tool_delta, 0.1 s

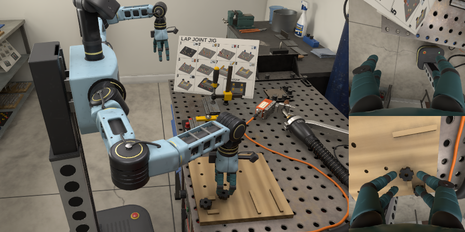R 148 701 715, 0 100 0, -5 0 -100, 38, tips 19 -27 131, 19 27 131, -19 27 131, -19 -27 131. L -74 570 1524, 0 100 0, 27 0 -96, 112, tips 19 66 131, 19 -66 131, -19 -66 131, -19 66 131. Base. Camera 777, -1 53 85, 100 1 0

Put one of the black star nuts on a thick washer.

R500500504500500500501t500500500i500500500m500500500r500500500 L500500500500500500500 B500500500
